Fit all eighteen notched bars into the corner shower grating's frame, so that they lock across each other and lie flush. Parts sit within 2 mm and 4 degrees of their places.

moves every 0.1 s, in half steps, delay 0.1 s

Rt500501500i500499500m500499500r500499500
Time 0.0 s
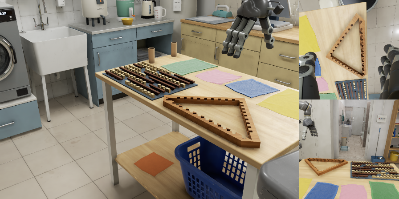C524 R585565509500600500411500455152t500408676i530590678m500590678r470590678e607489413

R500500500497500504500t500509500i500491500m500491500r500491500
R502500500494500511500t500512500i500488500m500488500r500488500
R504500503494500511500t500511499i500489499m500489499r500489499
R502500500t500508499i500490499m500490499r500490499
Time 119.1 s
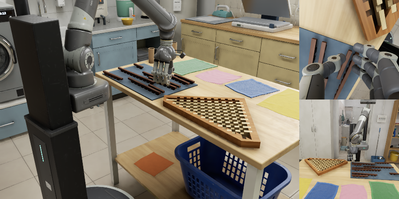C524 R508629604496600493442492419015t500480676i530518678m500518678r470518678e437498586

R431500609502516500500
R431502609502514500500
R431500609502514500500
R431500609502514500500
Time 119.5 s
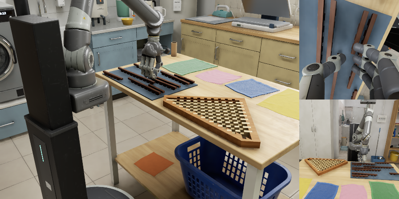C524 R492629628496600494433493426015t500480676i530518678m500518678r470518678e428500592

R431500609502512502500
R431500609502512502500
R436504606502512500500
R439510598502510500500e463532547
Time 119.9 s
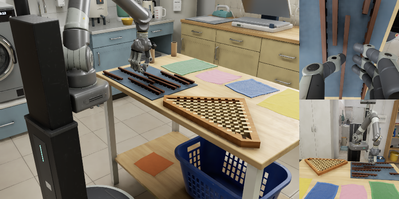C524 R477629652495600495426493433015t500480676i530518678m500518678r470518678e420505601

R450520577502506500500e458538550
R469532548502504500500e463538547
R487528522e477526531
R499512508
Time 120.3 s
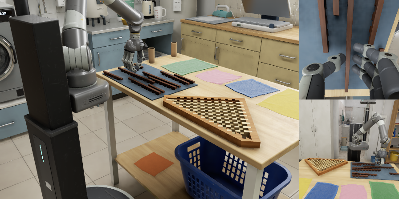C524 R469635665495600495423493436015t500480676i530518678m500518678r470518678e412512611

hold
hold
hold
R499510496
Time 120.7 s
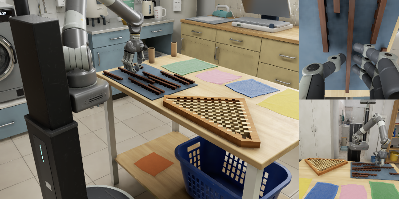C524 R469635665495600496423493436015t500480676i530518678m500518678r470518678e412513612

R499520494
R499522496
R500520498
R500516500
